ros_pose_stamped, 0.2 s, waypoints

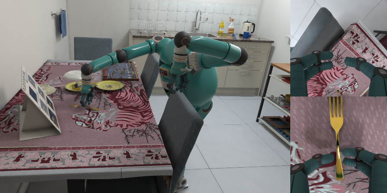R 670 -70 21, 4 -4 -100, -66 -75 0, 17, tips 0 -18 129, 12 16 131, -12 16 130. L 401 498 288, 0 0 -100, 94 34 0, 21, tips 0 20 130, 12 -18 130, -12 -18 130. Base. Camera 1019 1343 690, -44 -81 -38, -89 45 6
right_pose: {position: {x: 0.6703, y: -0.0703, z: 0.0211}, orientation: {x: 0.935, y: -0.352, z: 0.028, w: 0.012}}
right_gripper: {position: 0.0166}
right_thumb: {thumb_x: 0.0000, thumb_y: -0.0177, thumb_z: 0.1291}
right_index: {index_x: 0.0115, index_y: 0.0161, index_z: 0.1305}
right_middle: {middle_x: -0.0115, middle_y: 0.0160, middle_z: 0.1304}
left_pose: {position: {x: 0.4013, y: 0.4979, z: 0.2884}, orientation: {x: -0.574, y: -0.819, z: 0.002, w: 0.001}}
left_gripper: {position: 0.0214}
left_thumb: {thumb_x: 0.0000, thumb_y: 0.0202, thumb_z: 0.1297}
left_index: {index_x: 0.0115, index_y: -0.0184, index_z: 0.1303}
left_middle: {middle_x: -0.0115, middle_y: -0.0183, middle_z: 0.1303}
base: {forward: 0.0000, left: 0.0000, turn_left: 0.000}

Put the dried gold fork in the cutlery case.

right_pose: {position: {x: 0.6715, y: -0.0710, z: 0.0161}, orientation: {x: 0.935, y: -0.353, z: 0.029, w: 0.011}}
right_gripper: {position: 0.0170}
right_thumb: {thumb_x: 0.0000, thumb_y: -0.0179, thumb_z: 0.1292}
right_index: {index_x: 0.0115, index_y: 0.0163, index_z: 0.1307}
right_middle: {middle_x: -0.0115, middle_y: 0.0162, middle_z: 0.1305}
left_pose: {position: {x: 0.4013, y: 0.4977, z: 0.2885}, orientation: {x: -0.574, y: -0.819, z: 0.002, w: 0.001}}
left_gripper: {position: 0.0215}
left_thumb: {thumb_x: 0.0000, thumb_y: 0.0207, thumb_z: 0.1297}
left_index: {index_x: 0.0115, index_y: -0.0185, index_z: 0.1302}
left_middle: {middle_x: -0.0115, middle_y: -0.0184, middle_z: 0.1303}
base: {forward: 0.0000, left: -0.0001, turn_left: 0.000}
